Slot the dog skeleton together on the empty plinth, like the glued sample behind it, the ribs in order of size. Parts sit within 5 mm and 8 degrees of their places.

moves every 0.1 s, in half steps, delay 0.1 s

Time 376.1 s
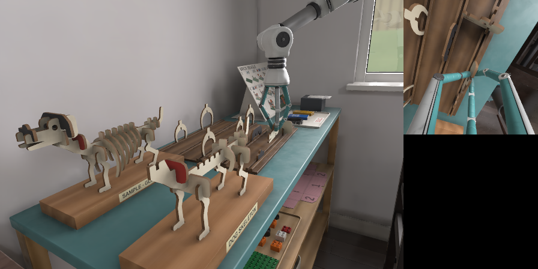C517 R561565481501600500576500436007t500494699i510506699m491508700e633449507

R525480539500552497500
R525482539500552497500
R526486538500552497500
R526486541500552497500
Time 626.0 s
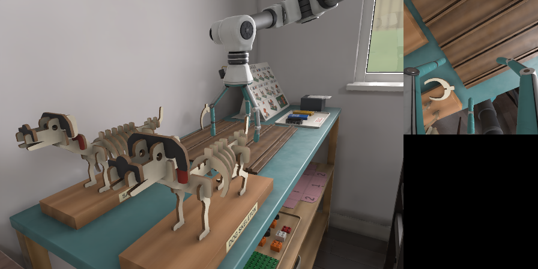C517 R524559450500600502600500504140t500425700i567539700m433539700e591465503

R513488478500468500500t500511500i490494500m510494500
R516486475500468500500t500511500i490494500m510494500
R515484471499468498500t500512500i490494500m510494500
R519484468497466500500t500511500i490494500m510494500
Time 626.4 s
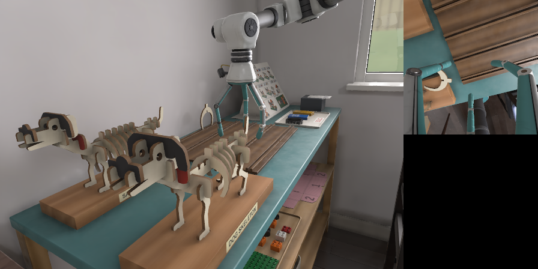C517 R526558447500600502598500522110t500440700i554531700m447531700e591464503

R521482464497466500500t500512500i490494500m510494500
R522482463497468500500t500512500i490494500m510494500
R521480462497470500500t500512500i490494500m510494500e497490500
R518474464497476502500t500512500i490494500m510494500
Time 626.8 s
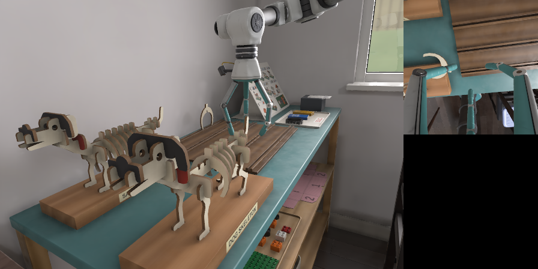C517 R530555442500600500592500539079t500456700i541523700m460523700e591464503

R514470469496482508500t500512500i489494500m510494500
R509462476492490513500t500512500i489494500m511494500
R506458481490494517500t500513500i489494500m511494500
R504456485488498521500t500512500i489494500m511494500
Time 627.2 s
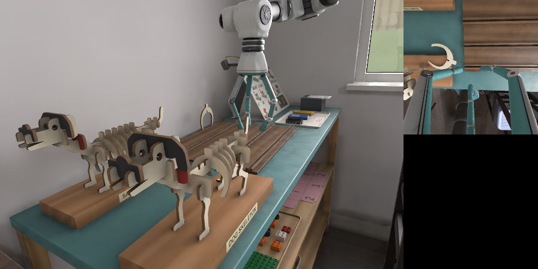C517 R531551437496600497588505548047t500472700i527516700m473516700e592462504

R502458486488500524500t500506500i490494500m510494500
R502470489487500525500t500503500i495497500m505497500
R504482492485500526500t500504499i497498499m503498499
R504494495485500526500t500501500i499499500m501499500
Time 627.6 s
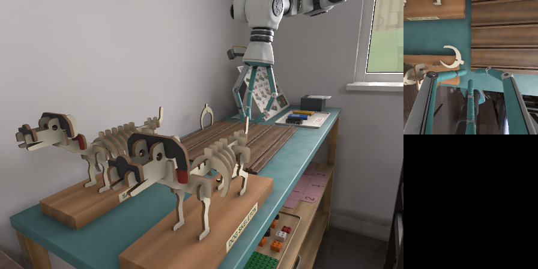C517 R530545435483598490586520548025t500481700i517510700m484509700e600459506

R505498496485500529500
R506500495485500529500
R508502497485500529500
R506502495485500529500
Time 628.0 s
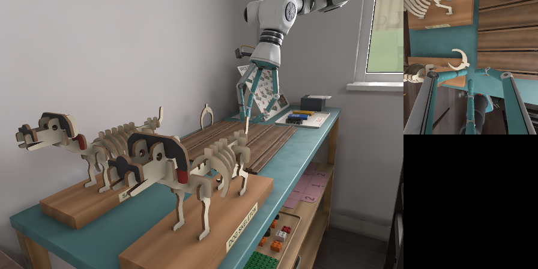C517 R530545434468593482582536545023t500482700i516509700m484509700e612456508

R505502496485500529500
R505502496485500529500
R506502495485500529500
R506502495485500529500
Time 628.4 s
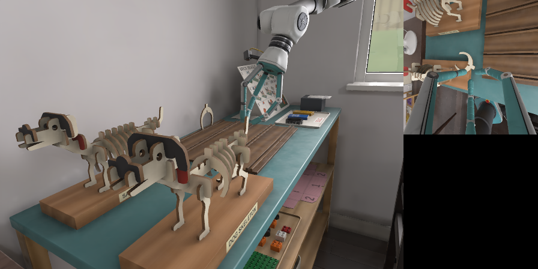C517 R529545434454585474575552541023t500482700i516509700m484509700e623452508

R506502495485500529500
R505504494485500529500
R505504494485500529500
R505504494485500529500
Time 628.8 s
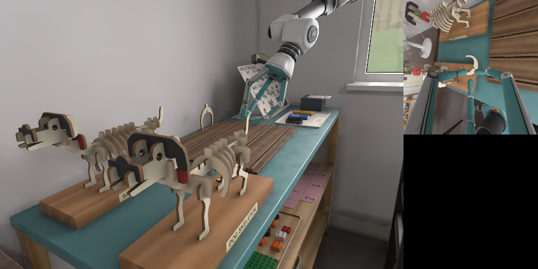C517 R529545433442574467565567536023t500482700i516509700m484509700e631449507

R505506494485500529500
R505510494485498526500
R505518494485496524500
R504530495487494520500
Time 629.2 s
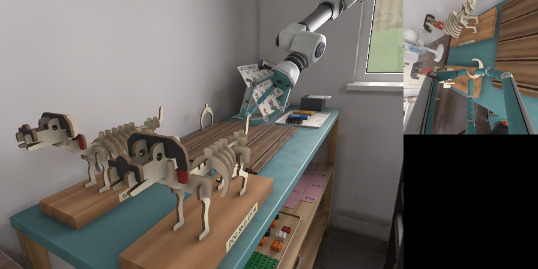C517 R529545432431561461554579530023t500482700i516509700m484509700e635449506

R504540495489492518500
R504548495491492514500
R504550495491490514500e477536502
R502552496492490513500e459528506
